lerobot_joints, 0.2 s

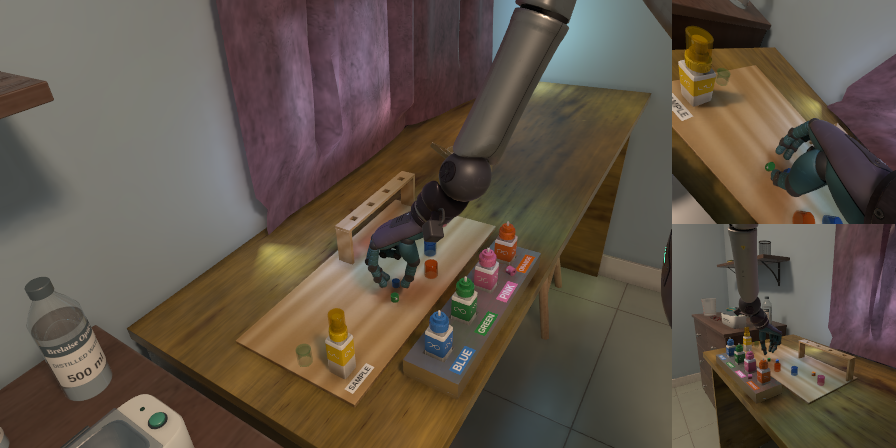R joints 26 63 30 111 16 -23 -51, 533 45 58, -1 0 -100, 96 27 -1, 22, tips 15 28 125, 24 65 125, 6 65 125, -10 41 66, -22 39 59. Torso joints 762. Base. Camera 157 647 635, 54 -65 -54, -81 -59 -9
{"j1.pos": 26.1, "j2.pos": 63.1, "j3.pos": 29.7, "j4.pos": 110.6, "j5.pos": 16.0, "j6.pos": -23.2, "j7.pos": -51.2, "grip.pos": 23, "thumb_x.pos": 15.4, "thumb_y.pos": 28.1, "thumb_z.pos": 124.7, "index_x.pos": 23.8, "index_y.pos": 65.1, "index_z.pos": 125.4, "middle_x.pos": 6.4, "middle_y.pos": 65.0, "middle_z.pos": 124.8, "ring_x.pos": -9.6, "ring_y.pos": 40.6, "ring_z.pos": 66.3, "little_x.pos": -21.5, "little_y.pos": 39.1, "little_z.pos": 59.1, "t1.pos": 762.5, "forward.pos": 0.0, "left.pos": 0.0, "turn_left.pos": 0.0}

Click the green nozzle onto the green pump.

{"j1.pos": 23.7, "j2.pos": 63.9, "j3.pos": 28.7, "j4.pos": 111.0, "j5.pos": 20.5, "j6.pos": -28.4, "j7.pos": -48.8, "grip.pos": 23, "thumb_x.pos": 15.5, "thumb_y.pos": 28.3, "thumb_z.pos": 124.2, "index_x.pos": 23.8, "index_y.pos": 64.8, "index_z.pos": 125.6, "middle_x.pos": 6.4, "middle_y.pos": 64.9, "middle_z.pos": 124.8, "ring_x.pos": -9.6, "ring_y.pos": 40.6, "ring_z.pos": 65.9, "little_x.pos": -21.2, "little_y.pos": 39.1, "little_z.pos": 58.4, "t1.pos": 762.4, "forward.pos": 0.1, "left.pos": -0.1, "turn_left.pos": 0.0}
